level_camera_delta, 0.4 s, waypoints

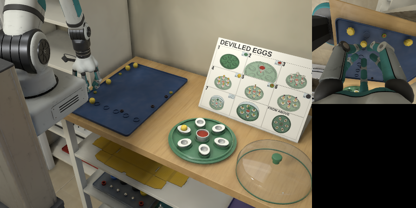R -316 777 1222, 0 100 0, 97 0 25, 32, tips 0 -24 147, 22 -7 147, 14 19 146, -14 19 147, -23 -7 147. Base. Camera 867, -2 58 81, 100 4 0

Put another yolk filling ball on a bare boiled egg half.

R501508499500500500501t500500500i501499500m500500500r500500500l500500500 B500500500
